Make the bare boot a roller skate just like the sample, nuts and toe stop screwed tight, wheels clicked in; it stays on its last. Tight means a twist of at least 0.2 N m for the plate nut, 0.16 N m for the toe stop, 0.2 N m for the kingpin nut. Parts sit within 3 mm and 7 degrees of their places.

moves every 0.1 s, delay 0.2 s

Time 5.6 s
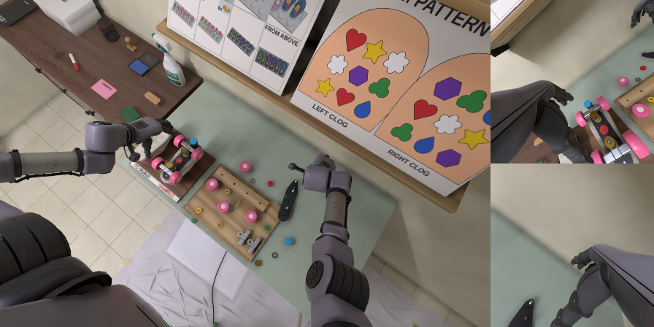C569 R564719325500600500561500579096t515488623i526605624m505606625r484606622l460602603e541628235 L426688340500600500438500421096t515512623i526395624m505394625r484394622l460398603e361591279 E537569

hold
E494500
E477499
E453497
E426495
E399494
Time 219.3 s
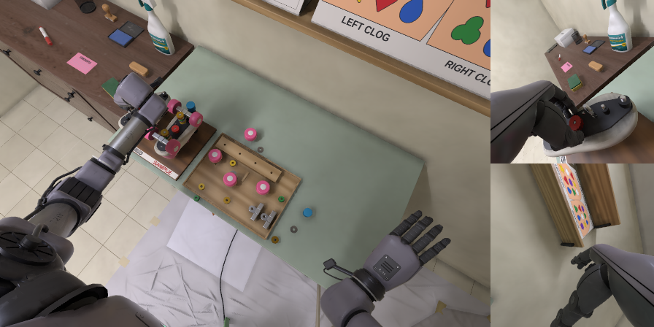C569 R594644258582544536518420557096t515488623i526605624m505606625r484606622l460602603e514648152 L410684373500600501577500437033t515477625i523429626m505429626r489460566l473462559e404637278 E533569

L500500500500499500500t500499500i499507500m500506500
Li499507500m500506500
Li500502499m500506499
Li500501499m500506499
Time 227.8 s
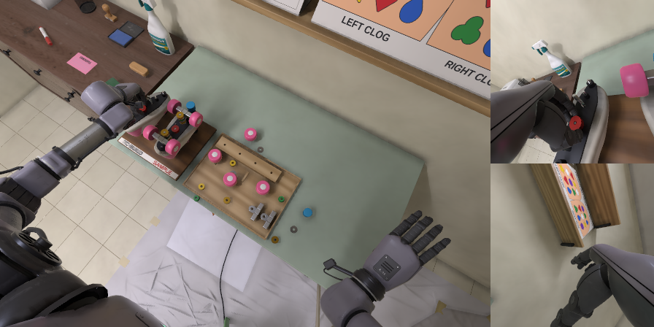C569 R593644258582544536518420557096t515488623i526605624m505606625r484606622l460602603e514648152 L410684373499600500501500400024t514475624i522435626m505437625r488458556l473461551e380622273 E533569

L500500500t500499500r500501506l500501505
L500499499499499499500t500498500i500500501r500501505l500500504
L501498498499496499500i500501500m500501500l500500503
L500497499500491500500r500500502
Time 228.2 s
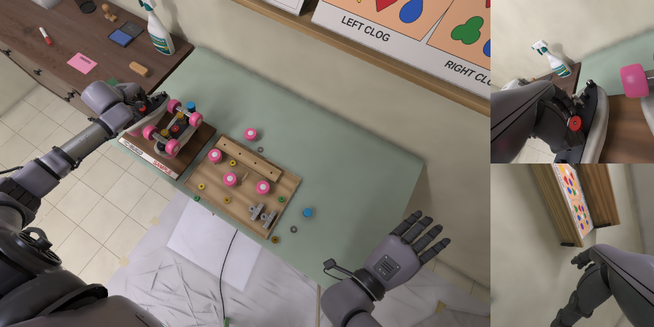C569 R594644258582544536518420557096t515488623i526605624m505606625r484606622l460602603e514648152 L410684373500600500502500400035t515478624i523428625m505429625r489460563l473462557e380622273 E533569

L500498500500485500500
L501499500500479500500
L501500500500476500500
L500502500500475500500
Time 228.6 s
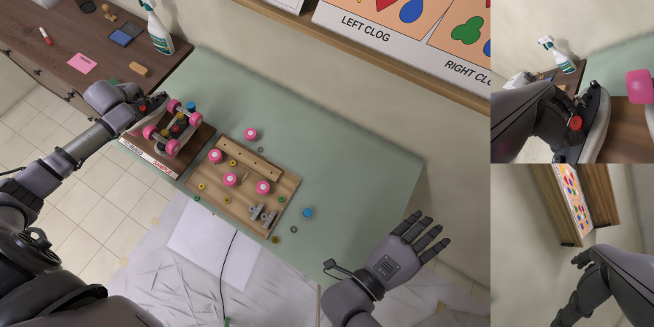C569 R593644258582544536518420557096t515488623i526605624m505606625r484606622l460602603e514648152 L410683373501600500519500402033t515477624i523429625m505430625r489460566l473462559e384626273 E533569

L499502501499475501500
L500502501499475501500
L500502501500475501500
L500502500500476501500
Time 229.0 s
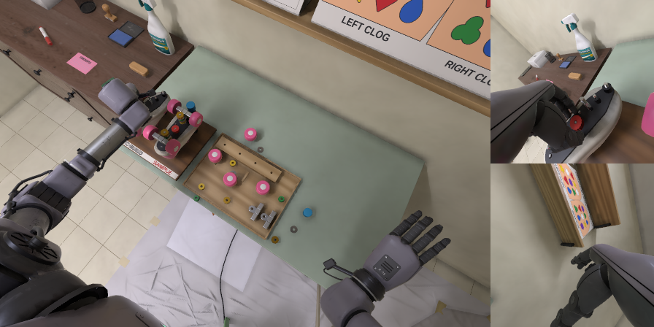C569 R593644258582544536518420557096t515488623i526605624m505606625r484606622l460602603e514648152 L410683373501600499554499416033t515477624i523429625m505430625r489460566l473462559e395634275 E533569

L500502499500478501500
L500501500500488501500
hold
hold
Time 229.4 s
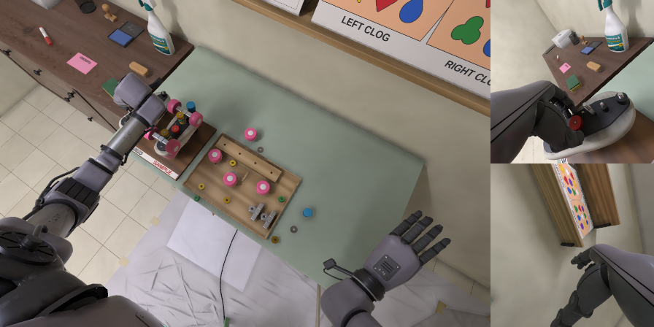C569 R594644259582544536518420557096t515488623i526605624m505606625r484606622l460602603e514648152 L410684373500600500579500439033t515477624i523429625m505430625r489460566l473462559e405637278 E533569

hold
L500500501t500499500i500502500m500502500
Lt500496500i500504500m500504500
Lm500504500
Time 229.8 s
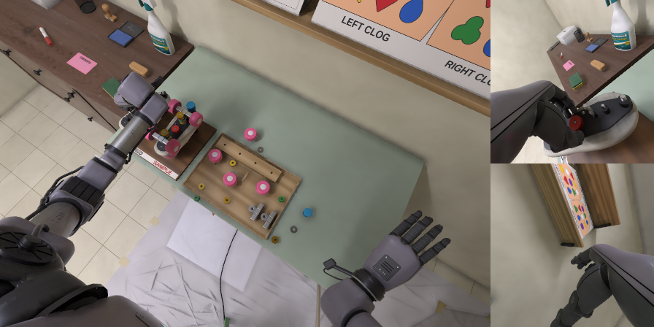C569 R594644258582544536518420557096t515488623i526605624m505606625r484606622l460602603e515648152 L410684373500600500579500439033t515477624i523429625m505430625r489460566l473462559e405637279 E533569

Lt500496500i500504500m500504500
Lt500501500i500504500m500504500
Lt500502500i500504500m500504500
Li500504500m500504500
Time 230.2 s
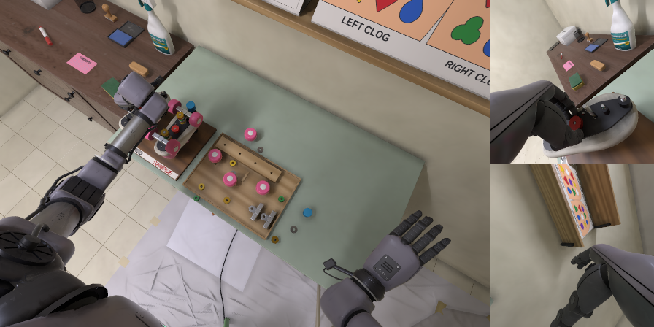C569 R594644258582544536518420557096t515488623i526605624m505606625r484606622l460602603e515648152 L410684373500600500579500439025t515474624i522434625m505434625r489460566l473462559e405637279 E533569

L500500500500501499500i500504500m500505500
L500500500500507499500i500499500m500505500
L500500500500513500500t500494499i500503499m500502499
L501500500500516500500t502480495i499509497m500507496r500500498l500500498
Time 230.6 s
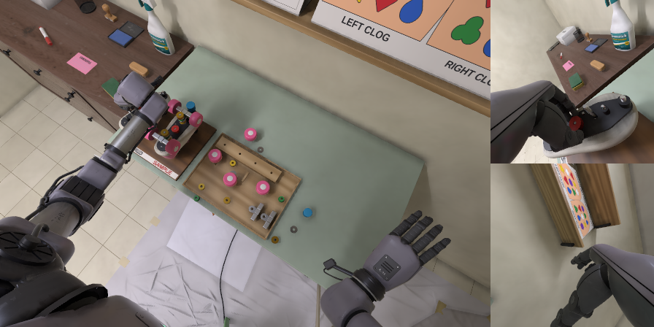C569 R594644259582544536518420557096t515488623i526605624m505606625r484606622l460602603e515648152 L410684373501600500578500437023t515476624i522438625m505439625r489460566l473462559e403637278 E533569

L501501500500517500500t502475493i499512496m500509495r500500497
L501500500500518500500t502478493i499513496m500510495l500500497
L501500500500517499500t502477493i499515495m500512495r500500497
L501500500500517499500t502477492r500500497l500500498
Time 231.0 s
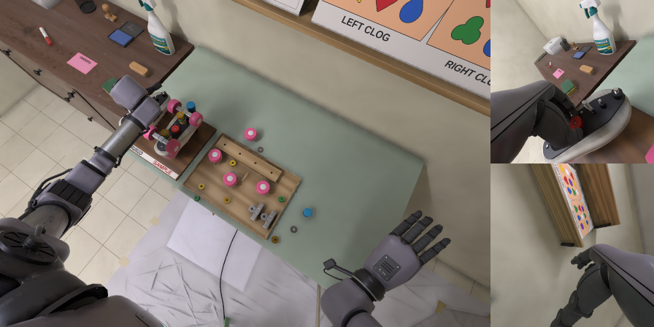C569 R593644258582544536518420557096t515488623i526605624m505606625r484606622l460602603e515648152 L409684373500600500560500420018t515472624i522438625m505441624r489460564l473462558e396634275 E533569

L501500499500517499500t502476492l500500498
L501500499500517499500t503474491i499516495m500513494r500500497l500500498
L501500499501517500500t503471489i499518494m500515493l500500498
L501500499501517500500t504469487i498520492m500516492r500499497l500499498
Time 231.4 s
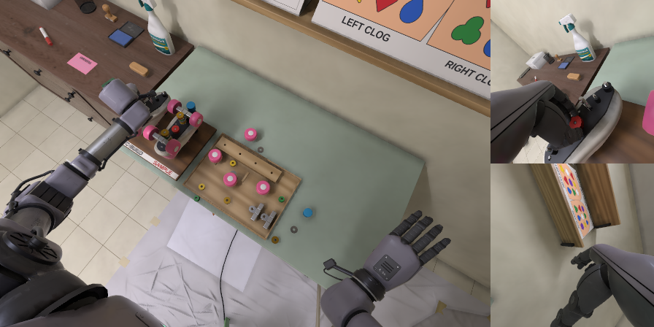C569 R593644259582544536518420557096t515488623i526605624m505606625r484606622l460602603e515648152 L410684373500600499538499408017t515471624i522438625m505441625r489460560l473462555e388629273 E533569

L501500499500517499500l500499498
L501500499499517499500r500499498l500499498
L501500499500516500500
L501500499500509500500
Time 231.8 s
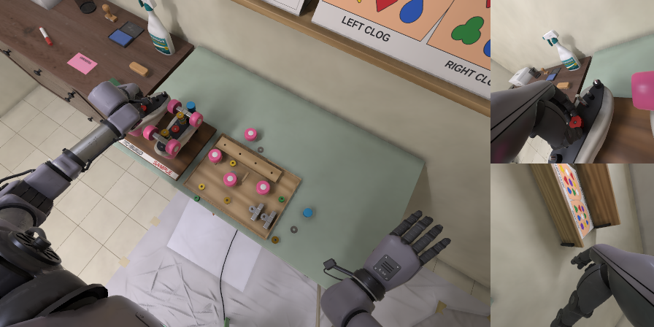C569 R593644259582544536518420557096t515488623i526605624m505606625r484606622l460602603e515648152 L410684373500600500513500401017t515471624i522438626m505441625r488459557l473461552e382624273 E533569

Lr500498499l500499499
hold
hold
L500500499500498500500t503472490i499518493m500514493
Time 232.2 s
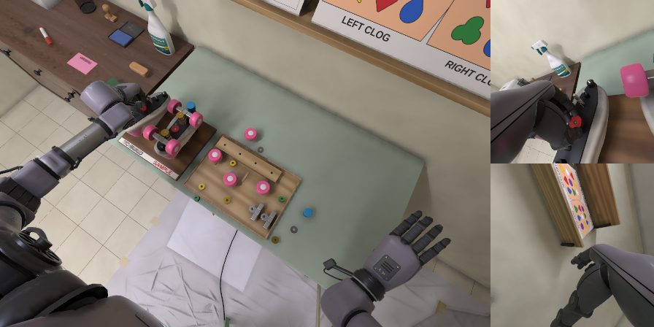C569 R593644259582544536518420557096t515488623i526605624m505606625r484606622l460602603e515648152 L410684373500600500501500400017t515471624i522438626m505441625r488458556l472460551e380622273 E533569

L500500499500497500500t501487496i499508497m500507497
L500500500499497500500t500501500i500499500m500499500
hold
Li500499500m500499500
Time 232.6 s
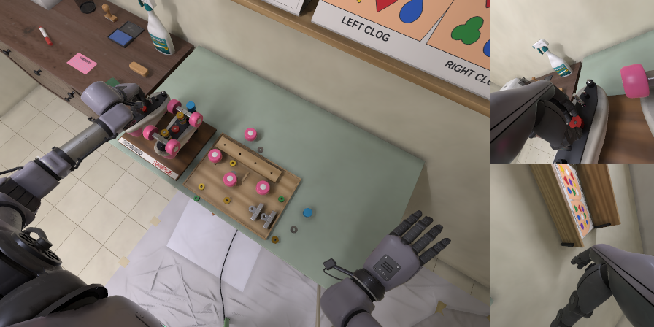C569 R593644258582544536518420557096t515488623i526605624m505606625r484606622l460602603e514648152 L410684373500600500504500400018t515472624i522437626m505441625r488457556l472460551e380622273 E533569

Lt500500499m500499500
Lt500501500i500499500m500498500
Lt500505500i501494500m500493500r500501502l500501501
Lt500506500i501492499m500489499r500502506l500501504
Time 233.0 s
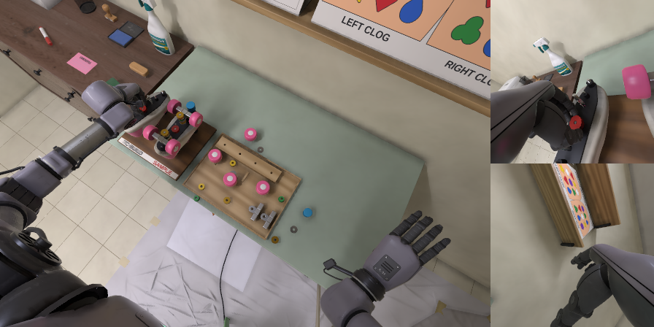C569 R593644258582544536518420557096t515488623i526605624m505606625r484606622l460602603e515648152 L410684373500600500505500400022t515473624i522436626m505438625r488457556l472460551e380622273 E533569

Lt500503501i501494500m500493500r500503506l500501505
L500500500i501495500r500502506l500501505
L501499500t500498500i500495501r500501505l500501504
L501498500501499500500l500501504
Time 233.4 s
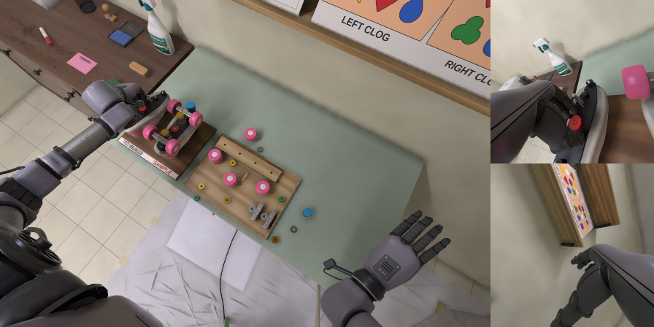C569 R593644258582544536518420557096t515488623i526605624m505606625r484606622l460602603e514648152 L410684373500600500505500400033t514478624i522432625m505429625r489460561l473461555e380622273 E533569

L501498499501495500500i500499501
L500498499500490500500i500502500r500500501
L501498500500484500500
L501499500500479500500
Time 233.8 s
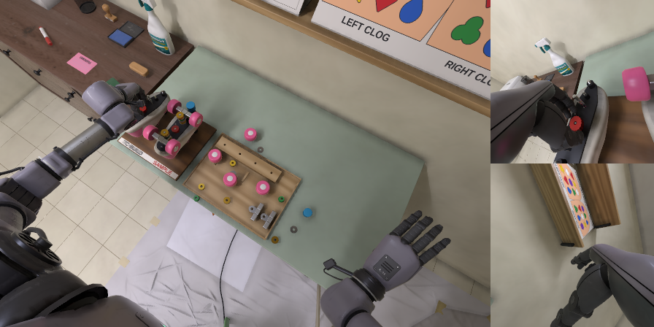C569 R593644258582544536518420557096t515488623i526605624m505606625r484606622l460602603e514648152 L410683373500600500510500401033t515476624i523428626m505429625r489460565l473462559e381624273 E533569

L500501500500475500500
L500502500500475500500
L500502501499475500500
L500501501499475500500
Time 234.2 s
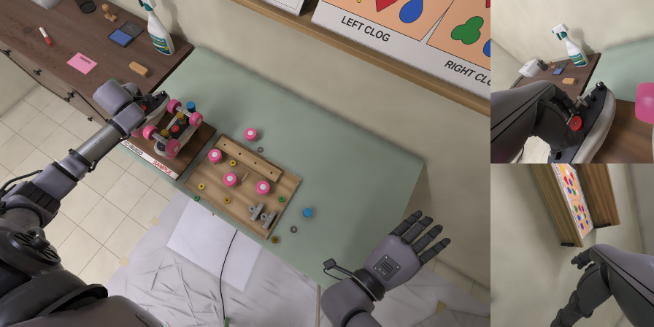C569 R593644258582544536518420557096t515488623i526605624m505606625r484606622l460602603e514648152 L410683373501600501542500409032t515476624i523429625m505429625r489460566l473462560e391631273 E533569

L500501500500475501500
L500502500500475501500
L500502500499479500500
hold
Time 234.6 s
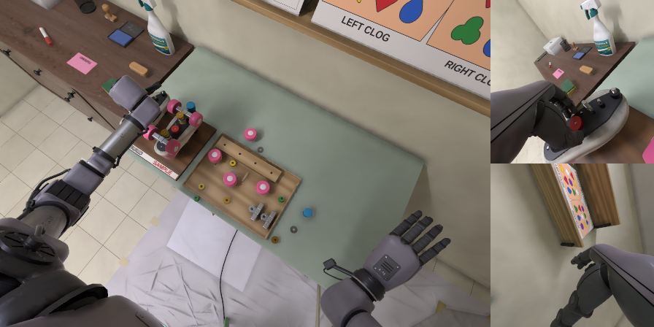C569 R593644258582544536518420557096t515488623i526605624m505606625r484606622l460602603e514648152 L410684373501600501573500432032t515476624i523429625m505429625r489460566l473462560e403637278 E533569

L500500500500497501500
hold
L500501500
Lt500498500i500503500m500503500
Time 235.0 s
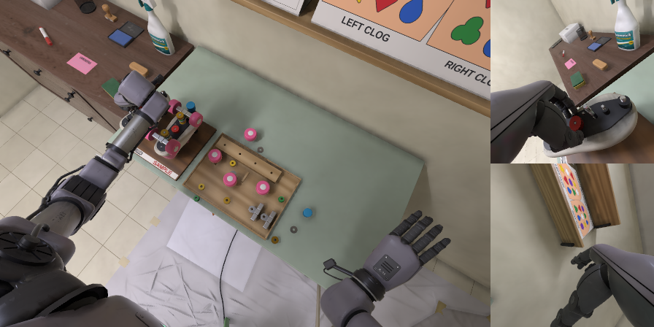C569 R593644258582544536518420557096t515488623i526605624m505606625r484606622l460602603e514648152 L410684373500600500582500443032t515476624i523429625m505429625r489460566l473462560e406638279 E533569

L499500501t500496500i500505500m500505500
Li500505500m500505500
L500500501t500497500i500505500m500505500
Lt500502500i500505500m500505500
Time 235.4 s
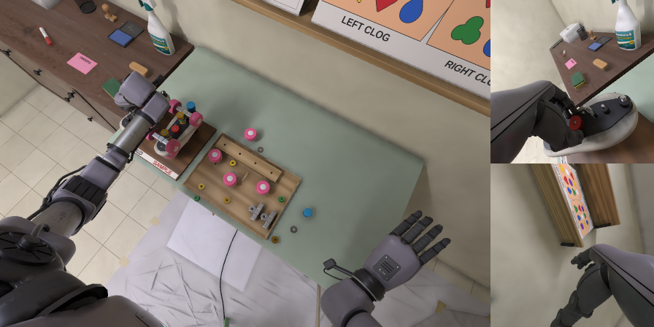C569 R594644258582544536518420557096t515488623i526605624m505606625r484606622l460602603e515648152 L410684373500600500582500443027t515474624i522433625m505433625r489460566l473462560e407638279 E533569

Li499505500m500505500
Li499506500m500505500
L500500500i500500499m500506500
L500500500500503500500t501495500i500504499m500503499
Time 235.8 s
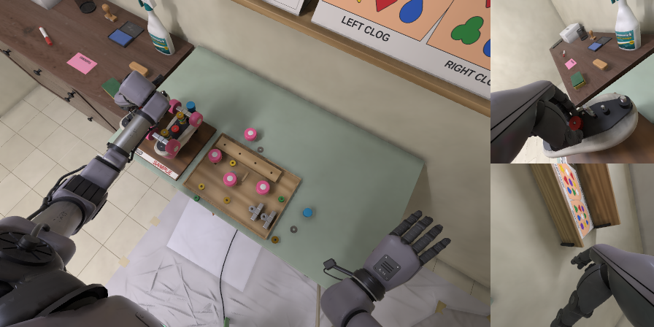C569 R593644259582544536518420557096t515488623i526605624m505606625r484606622l460602603e514648152 L410684373500600500582500443023t514476624i522438626m505438626r489460566l473462560e407637279 E533569

L501501500500510500500t502481496i499510497m500508496r500500498l500500498
L501501499500516500500t503474492i499514496m500511494r500500497
L501501499500517500500i499514495l500500497
L501501500500517500500r500500497
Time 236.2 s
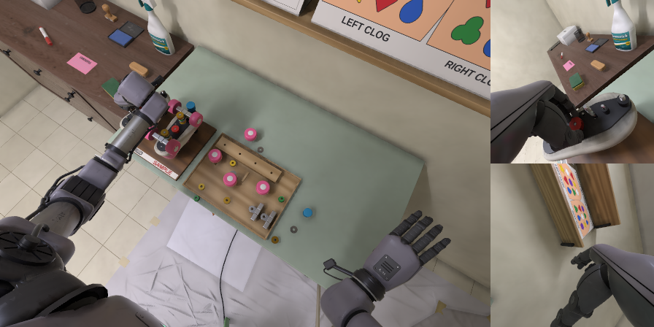C569 R593644258582544536518420557096t515488623i526605624m505606625r484606622l460602603e515648152 L410684373500600500576500435019t515473624i522439626m505441625r489460565l473462559e403637277 E533569

L501501500500517499500t501477492i499516494m500511494r500500497l500500498
L501501499500518499500t501473490i499517493m500512493l500500498
L501500499500517500500t501476492i499515494m500511494r500500497l500500498
L501501499500516500500t501473490i499517493m500512494l500500498
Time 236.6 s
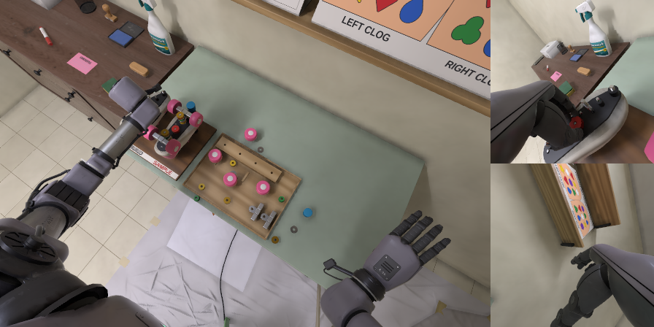C569 R593644259582544536518420557096t515488623i526605624m505606625r484606622l460602603e515648152 L410684373500600500556500417017t516472624i522439626m505442625r489460561l473462556e394634274 E533569

L501500499500517500500t502470488i498519492m500514492r500499497l500499498
L501500499500518499500t503469487i498520492m500515492l500499498
L501500499500517499500l500499498
L501500499499517500500r500499499
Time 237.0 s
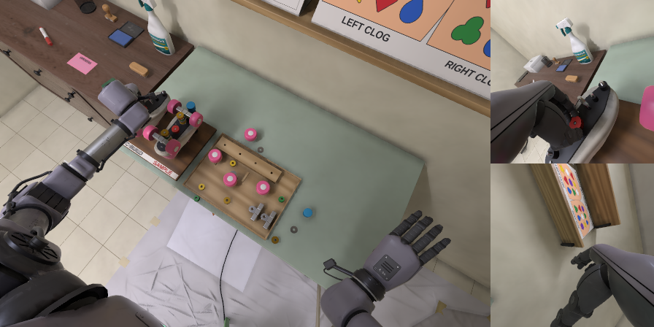C569 R593644258582544536518420557096t515488623i526605624m505606625r484606622l460602603e515648152 L410684373499600501533501406017t515472624i522439625m505441625r488459558l473462553e387629273 E533569

L501500499499517500500l500499499
L501500499500513499500
L501500499500507499500r500499499l500499499
hold
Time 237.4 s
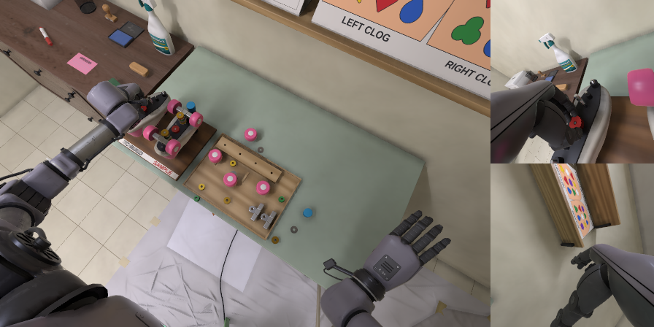C569 R593644259582544536518420557096t515488623i526605624m505606625r484606622l460602603e515648152 L410684373499600500509500400017t515472624i522438626m505441625r488458557l472461552e381624273 E533569

hold
L501500500500500500500
hold
hold
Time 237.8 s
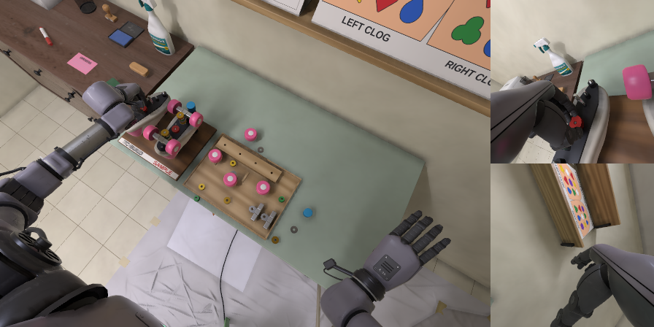C569 R593644258582544536518420557096t515488623i526605624m505606625r484606622l460602603e515648152 L410684373500600500505500400017t516472624i522438626m505441625r488457556l472460551e381623273 E533569

Lt501470488
hold
hold
hold
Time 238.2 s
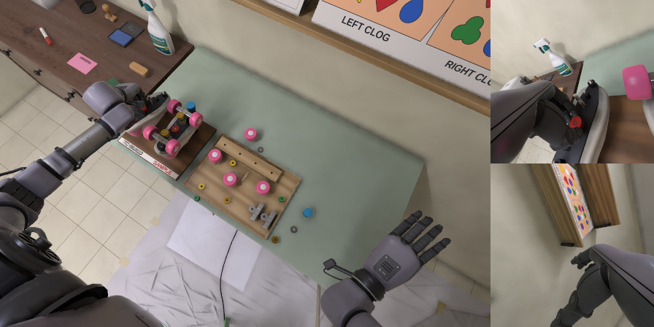C569 R593644258582544536518420557096t515488623i526605624m505606625r484606622l460602603e515648152 L410684373500600501505501400017t515472624i522439626m505441625r488457556l472460551e381623273 E533569

hold
hold
L501500499500498500500t501484495i499511496m500508496
L501500499499497500500t501500500i500501500m500501500
L501500499499497500500t500501500i500499500m500499500
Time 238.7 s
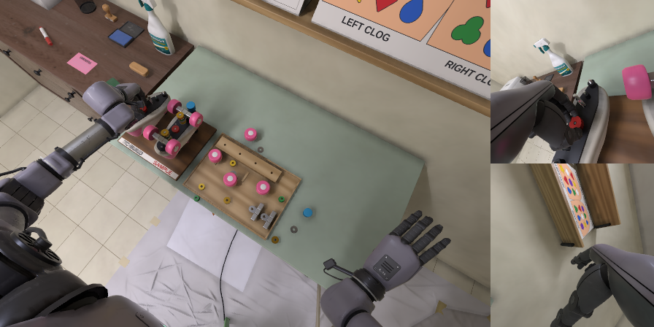C569 R593644258582544536518420557096t515488623i526605624m505606625r484606622l460602603e515648152 L410684373500600501506501400017t514472624i522439626m505441625r488457556l472460551e381623273 E533569

hold
Lt500500499i500499500m500499500
Lt500501500
Lt500505500i500496500m500496500r500500501
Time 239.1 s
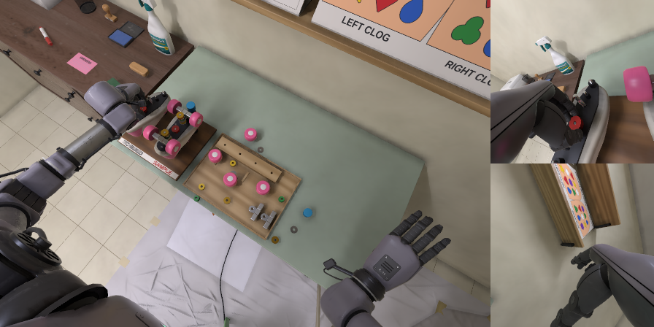C569 R593644258582544536518420557096t515488623i526605624m505606625r484606622l460602603e515648152 L410684373500600500508500400022t514474624i522436626m505438626r488457556l472460551e382624273 E533569

Lt500506500i501491499m500490499r500502505l500501504
Lt500503501i501491499m500489499r500501505
Lt501500501i501492499m500493500r500501505l500501505
Li501493500m500499500r500501505l500501505
L499498500500499500500t501498500r500501505
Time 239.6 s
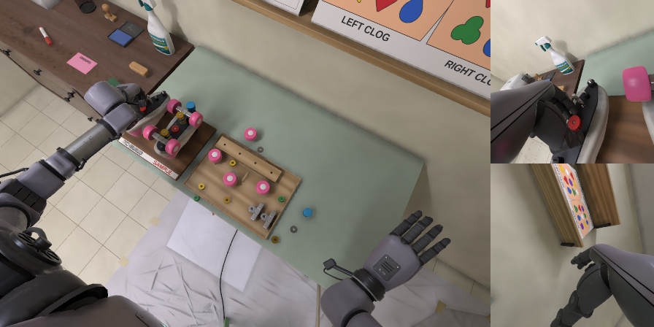C569 R594644258582544536518420557096t515488623i526605624m505606625r484606622l460602603e514648152 L410684373500600500508500400034t514479624i522431624m505428625r488459560l473461554e382624273 E533569

L499497500500496499500t500499500m500502500l500501503
L500497500500490499500i500502501
L500498500500483500500i500504501
L501500500500476500500
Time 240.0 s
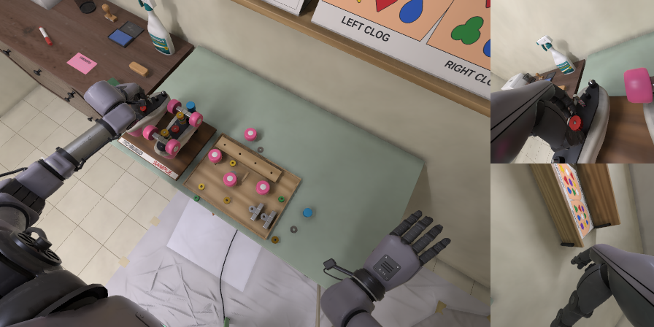C569 R593644258582544536518420557096t515488623i526605624m505606625r484606622l460602603e514648152 L410683373500600500513500401035t515477625i523425625m505429625r489460565l473462559e382624273 E533569

L500502500500471500500
L500502500499470501500i500501500
L500502500499469501500
L500503500500469501500
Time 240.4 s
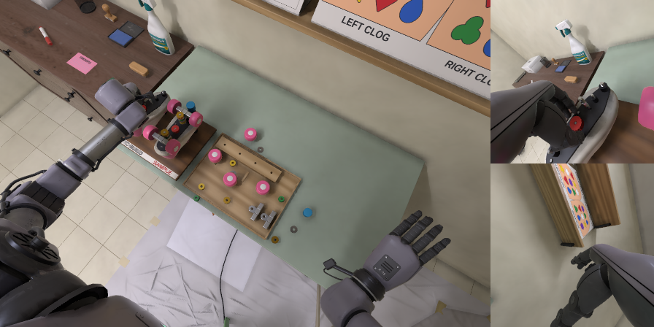C569 R593644258582544536518420557096t515488623i526605624m505606625r484606622l460602603e514648152 L410683373501600500549500413033t515477625i523429626m505429625r489460566l473463559e393633274 E533569

L500503500500474501500
L500501500500486500500
hold
hold
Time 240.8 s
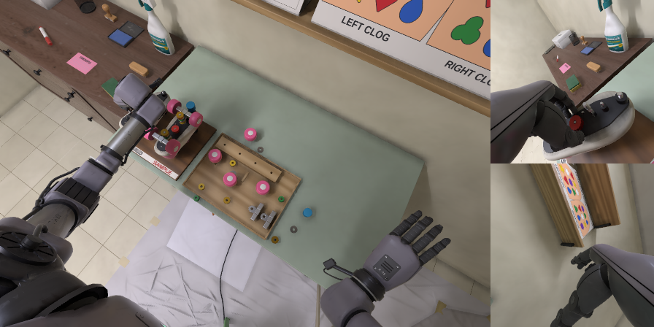C569 R594644258582544536518420557096t515488623i526605624m505606625r484606622l460602603e514648152 L410684373501600500579500439033t515477625i523429626m505429625r489460566l473463559e405637279 E533569

hold
Lt500497500i500503500m500502500
L500501501t500494500i499506500m500504500
Lm500504500
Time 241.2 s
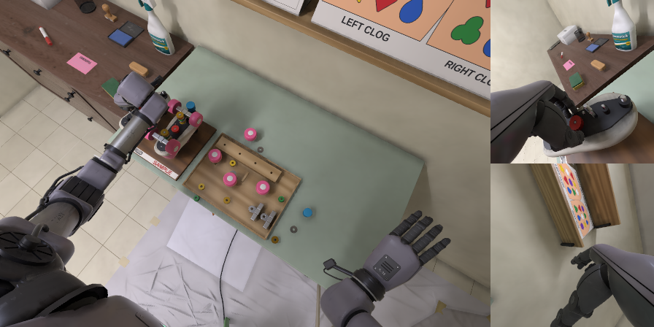C569 R594644258582544536518420557096t515488623i526605624m505606625r484606622l460602603e514648152 L410684373501600500580500440032t515477625i523430626m505430625r489460566l473463559e405637279 E533569

Lt500495500i499506500m500504500
L500500500t500500499i500501499m500504500
Lm500504500
Lm500504500
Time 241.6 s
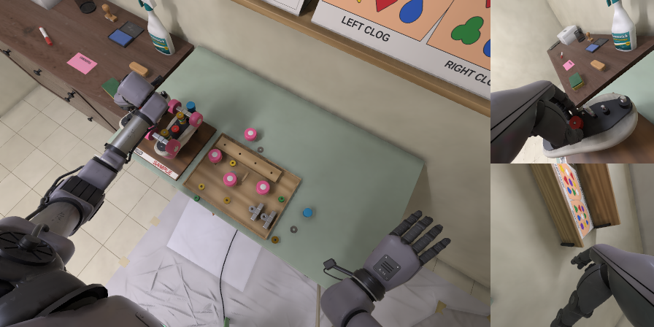C569 R593644258582544536518420557096t515488623i526605624m505606625r484606622l460602603e514648152 L410684373501600500580500440025t515474625i522433626m505435625r489460566l473463559e405637279 E533569

L500500500500501500500m500504500
L500500500499507501500i500501500m500505500
L500500500499514501500t501495499i500502500m500502499
L501501500500517500500t501486497i500506499m500505497r500500498l500500498
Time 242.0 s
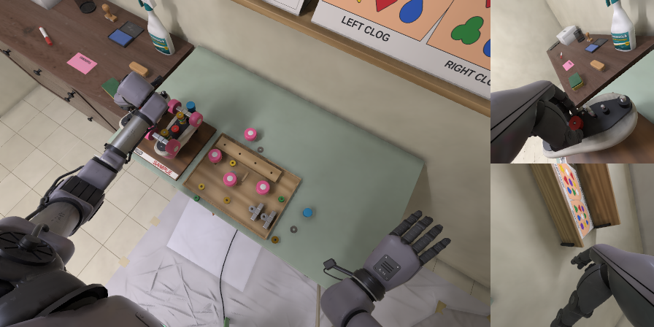C569 R594644258582544536518420557096t515488623i526605624m505606625r484606622l460602603e515648152 L410684373500600500577500436024t515474624i522433625m505439626r489460566l473463559e404637278 E533569

L501501500500517500500t501484496i499507498m500506497r500500497
L501500500500517500500t501484496m500507497l500500497
L501500500500517499500t501482495i499508498m500509496r500500497
L501500500500517499500t501480493i499510497m500511495r500500497l500500498
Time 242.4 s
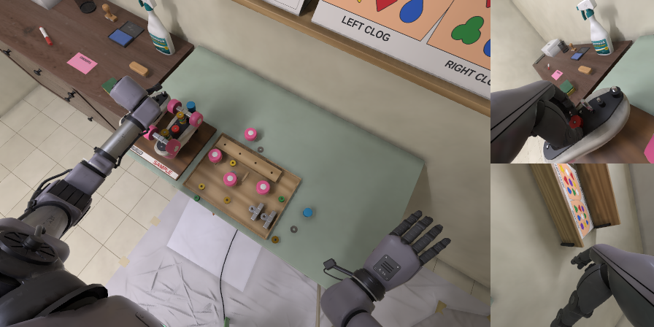C569 R594644258582544536518420557096t515488623i526605624m505606625r484606622l460602603e515648152 L410684373499600499558500419018t516470624i522435625m505439625r489460563l473462557e397635275 E533569

L501500500500517500500t500477492i499512496m500513494l500500498
L502500500500517500500t499474490i499514495m500514493r500500497l500500498
L502500500500516499500t499472488i499516494m500515492l500500498
L502500500500513499500r500499497l500499498
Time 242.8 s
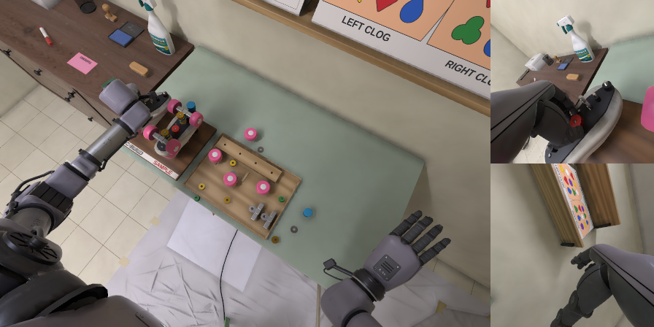C569 R593644258582544536518420557096t515488623i526605624m505606625r484606622l460602603e515648152 L410684373499600499536500407017t518469624i522435625m505440625r489460560l473462555e389630273 E533569

L502500500500509499500l500499498
L502500500500506499500t498472488l500499498
L502500500500506499500r500499499
L502500500500507499500
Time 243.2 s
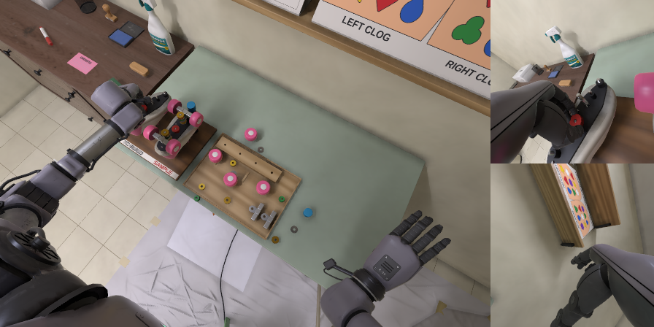C569 R593644258582544536518420557096t515488623i526605624m505606625r484606622l460602603e515648152 L410684373499600500522500403017t519469623i522434625m505440625r488459557l473462552e385627273 E533569

L503500500500506499500t496473488r500499499l500499499
L503500500500506499500
L503500500500506499500
L503500500500506499500
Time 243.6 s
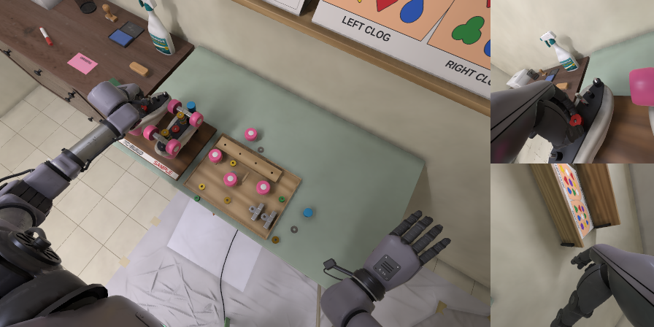C569 R593644258582544536518420557096t515488623i526605624m505606625r484606622l460602603e515648152 L410684373499600500514500401017t518469623i522434625m505440625r488458556l472461551e383625273 E533569

L503500500500507499500
L503500500500507499500
L503500500500506499500t495473488r500499500l500499500
hold
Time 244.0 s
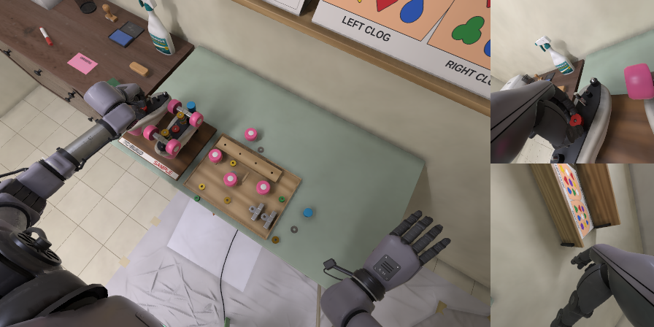C569 R593644258582544536518420557096t515488623i526605624m505606625r484606622l460602603e515648152 L409684373499600500505500400017t518469623i522434625m505440625r488458556l472460551e381623273 E533569

L501500500500499500500
L501500500500498500500
hold
hold
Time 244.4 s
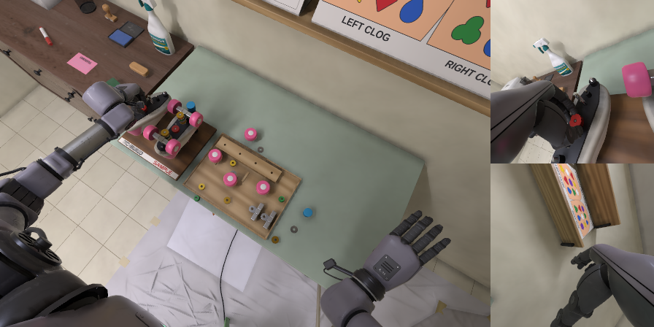C569 R594644258582544536518420557096t515488623i526605624m505606625r484606622l460602603e515648152 L409684373499600500505500400017t517469623i522434625m505440625r488457556l472460551e381623273 E533569

Lt495473488
Lt497483494i499510497m500509496
L502499499499498499500t500497499i500502499m500502499
L502498499499497498500t501500500i500499500m500499500
Lt501501500
L502499500t500501500i500501500m500500499
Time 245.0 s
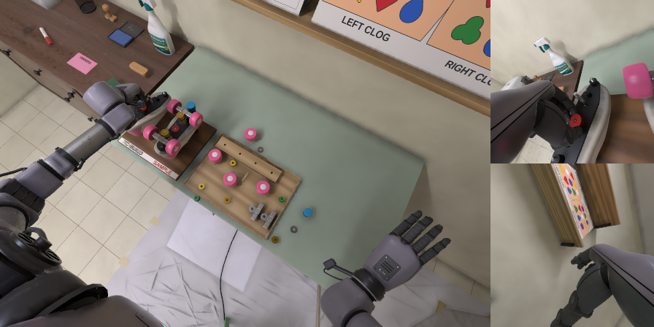C569 R593644259582544536518420557096t515488623i526605624m505606625r484606622l460602603e515648152 L409684373499600500507500400019t516470623i522433625m505438625r488457556l472460551e381623273 E533569

Lt500501500i500500499m500500499
Lt500504500i500497500m500496500
Lt499505500i500495500m500492500r500502504l500502503
Lt499505501i500495501m500491500r500501505l500501504
Lm500493500r500501505l500501504
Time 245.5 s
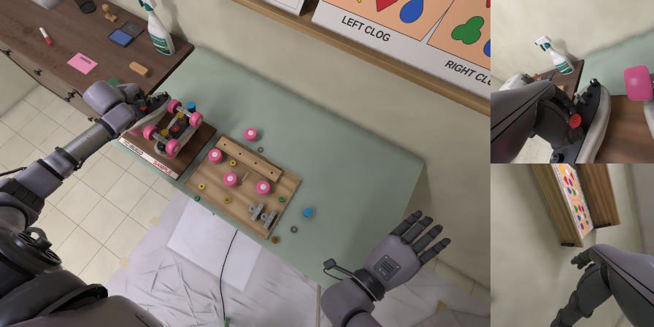C569 R593644258582544536518420557096t515488623i526605624m505606625r484606622l460602603e515648152 L410684373500600499508499400025t517473623i523430625m505435625r488457556l472460551e381623273 E533569

L500500501m500499500r500501505l500501505
L501501502t499500500i500498500m500502500r500501504
Li500499500r500501504l500501504
Li500501500
